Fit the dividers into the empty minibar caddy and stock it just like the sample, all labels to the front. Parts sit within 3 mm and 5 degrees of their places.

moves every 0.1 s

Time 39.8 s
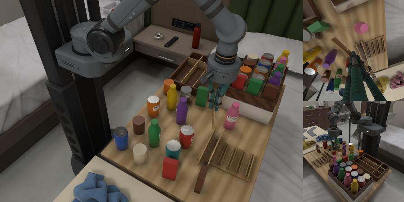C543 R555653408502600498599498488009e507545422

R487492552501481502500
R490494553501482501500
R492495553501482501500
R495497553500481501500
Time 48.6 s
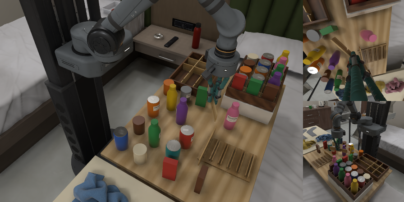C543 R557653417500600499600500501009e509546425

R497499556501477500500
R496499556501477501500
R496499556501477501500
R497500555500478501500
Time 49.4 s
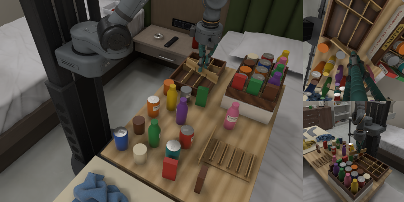C543 R554653466500600499576500565009e510543452

R497509554500478500500
R497519549500480500500
R498527542501483500500
R499531527501489500500
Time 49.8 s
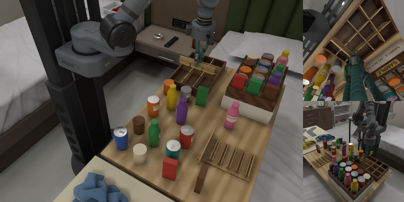C543 R554662486499600499555501584009e515547466

R500529511501495499500
R500518502
hold
hold
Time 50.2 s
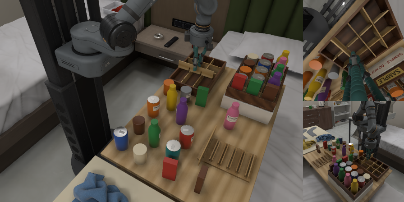C543 R554668488500600500553500585009e518552469

hold
R500507500
R500514500501500500500
R500518500
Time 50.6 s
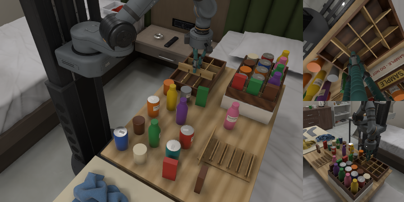C543 R554672488500600500553500585009e519553470

R500519499
R500520500
R500519500
R500513500
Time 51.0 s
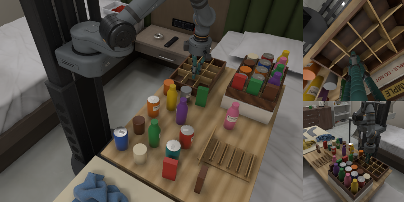C543 R554681488500600500553500585009e522559471

R500506500
hold
R500501500500500500512
hold
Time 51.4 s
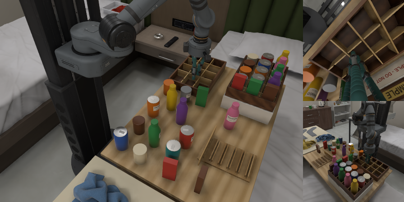C543 R554682488500600501553499585013e523560471

hold
hold
hold
hold
R500487500
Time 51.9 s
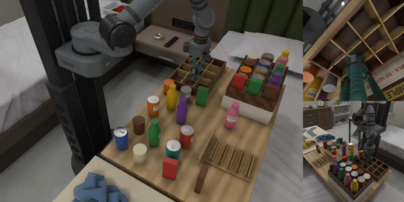C543 R554682488500600501553499585021e523560471

R500473498500501500500
R499464491500504500500
R500462481500508501500
R500467466500514501500
